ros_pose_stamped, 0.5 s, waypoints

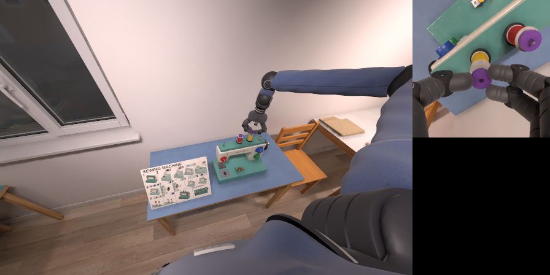R 676 -568 1102, 7 -2 -100, 71 70 4, 17, tips 0 -22 159, 15 17 160, -15 17 160. Base. Head -20 45. Camera 132 -38 1745, 66 -24 -71, -34 -94 0
pose: {position: {x: 0.6759, y: -0.5678, z: 1.1019}, orientation: {x: 0.387, y: 0.921, z: 0.005, w: 0.035}}
gripper: {position: 0.0169}
thumb: {thumb_x: 0.0000, thumb_y: -0.0223, thumb_z: 0.1585}
index: {index_x: 0.0152, index_y: 0.0175, index_z: 0.1598}
middle: {middle_x: -0.0152, middle_y: 0.0168, middle_z: 0.1600}
base: {forward: 0.0000, left: 0.0000, turn_left: 0.000}
head: {pan: -0.349, tilt: 0.784}

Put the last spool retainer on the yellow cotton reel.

pose: {position: {x: 0.6767, y: -0.5675, z: 1.0942}, orientation: {x: 0.387, y: 0.921, z: 0.006, w: 0.037}}
gripper: {position: 0.0024}
thumb: {thumb_x: 0.0000, thumb_y: -0.0182, thumb_z: 0.1573}
index: {index_x: 0.0152, index_y: 0.0145, index_z: 0.1578}
middle: {middle_x: -0.0152, middle_y: 0.0099, middle_z: 0.1560}
base: {forward: 0.0000, left: -0.0001, turn_left: 0.000}
